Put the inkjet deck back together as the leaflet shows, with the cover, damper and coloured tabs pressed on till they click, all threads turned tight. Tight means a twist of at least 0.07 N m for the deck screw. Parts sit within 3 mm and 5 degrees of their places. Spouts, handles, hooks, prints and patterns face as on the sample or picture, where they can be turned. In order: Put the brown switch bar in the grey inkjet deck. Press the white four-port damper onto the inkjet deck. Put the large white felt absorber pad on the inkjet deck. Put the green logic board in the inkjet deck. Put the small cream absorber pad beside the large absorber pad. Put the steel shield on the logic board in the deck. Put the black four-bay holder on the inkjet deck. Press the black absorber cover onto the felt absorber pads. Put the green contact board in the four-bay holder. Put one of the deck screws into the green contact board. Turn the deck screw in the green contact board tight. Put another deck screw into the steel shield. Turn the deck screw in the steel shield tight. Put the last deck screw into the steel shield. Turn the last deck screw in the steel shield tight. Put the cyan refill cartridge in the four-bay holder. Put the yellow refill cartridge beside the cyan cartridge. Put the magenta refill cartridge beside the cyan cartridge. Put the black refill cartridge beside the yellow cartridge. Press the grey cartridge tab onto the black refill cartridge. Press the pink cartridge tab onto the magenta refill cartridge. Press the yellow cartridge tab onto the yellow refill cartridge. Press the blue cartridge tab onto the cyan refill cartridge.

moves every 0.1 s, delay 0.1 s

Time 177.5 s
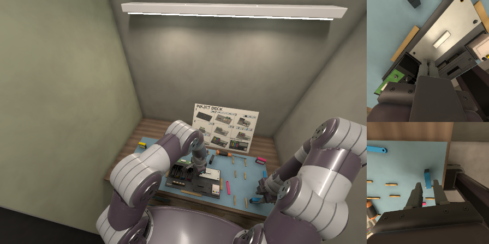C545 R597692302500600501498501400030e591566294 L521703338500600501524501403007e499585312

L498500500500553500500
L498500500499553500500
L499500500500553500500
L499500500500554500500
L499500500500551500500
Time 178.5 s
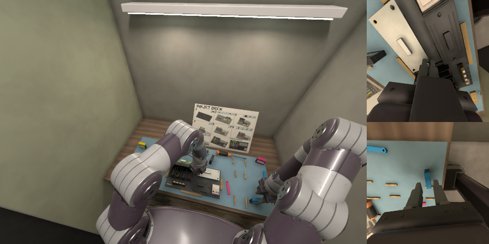C545 R597692302500600501498501400030e590566294 L521703338500600500422500437007e499585312

L499499499500505500500
L499499499500510500500
L499499499500508500500
hold
hold
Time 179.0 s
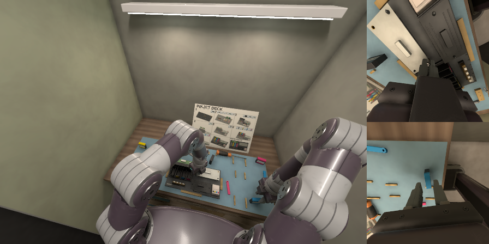C545 R597692302500600501498501400030e591566294 L521703338500600500417500445007e500585312

L499499499500501500510
L499499499500501500507
L499498500
L499494500
L499487499500499500509
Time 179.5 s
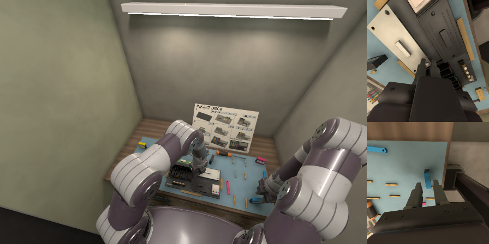C545 R597692302500600501498501400030e590566294 L521703338500600500416500446014e500585312

L496478498500497500500
L492472498500493500500
L485478496500486500500
L478488494500479500500
L473495493500473500500
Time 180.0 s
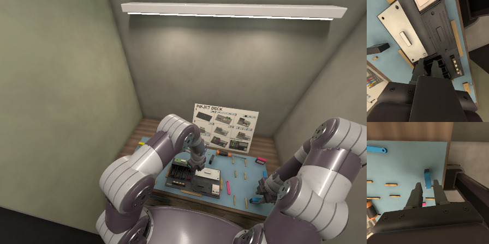C545 R597692302500600501498501400030e591566294 L517693337500600501426500433023e495576309

L470499493500470500500
L468501492500468500500
L468501492500468500500
L468501492500468501500
L468501491500469501500
